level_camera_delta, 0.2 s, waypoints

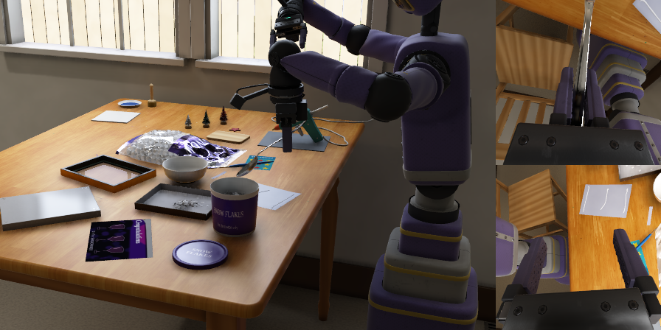R 104 255 1604, -11 57 -82, -93 22 28, 68. L 85 389 1196, 6 100 0, 9 0 100, 10. Camera 580, 0 34 94, 100 -1 0

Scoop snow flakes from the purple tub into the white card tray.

R501500499500500500500 L500504498500500500490
